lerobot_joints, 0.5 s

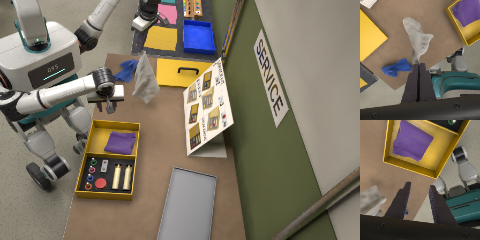R joints 112 3 -85 57 -54 104 -79, 435 46 230, -28 21 -94, -61 -79 0, 41. L joints 165 33 -144 77 -31 115 36, 356 302 361, -18 -4 -98, 22 -98 0, 2. Torso joints 238. Base. Camera 1078 -420 1131, -34 54 -77, 75 65 13
{"right_j1.pos": 112.0, "right_j2.pos": 3.2, "right_j3.pos": -84.7, "right_j4.pos": 57.4, "right_j5.pos": -53.5, "right_j6.pos": 104.3, "right_j7.pos": -78.9, "right_grip.pos": 32, "left_j1.pos": 165.3, "left_j2.pos": 33.3, "left_j3.pos": -144.5, "left_j4.pos": 76.7, "left_j5.pos": -31.1, "left_j6.pos": 115.3, "left_j7.pos": 35.8, "left_grip.pos": 2, "t1.pos": 238.3, "forward.pos": 0.0, "left.pos": 0.0, "turn_left.pos": 0.0}

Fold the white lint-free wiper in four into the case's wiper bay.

{"right_j1.pos": 112.0, "right_j2.pos": 3.1, "right_j3.pos": -84.7, "right_j4.pos": 57.4, "right_j5.pos": -53.5, "right_j6.pos": 104.3, "right_j7.pos": -78.9, "right_grip.pos": 32, "left_j1.pos": 165.3, "left_j2.pos": 33.3, "left_j3.pos": -144.5, "left_j4.pos": 76.7, "left_j5.pos": -31.1, "left_j6.pos": 115.3, "left_j7.pos": 35.8, "left_grip.pos": 0, "t1.pos": 238.4, "forward.pos": 0.0, "left.pos": 0.0, "turn_left.pos": 0.0}
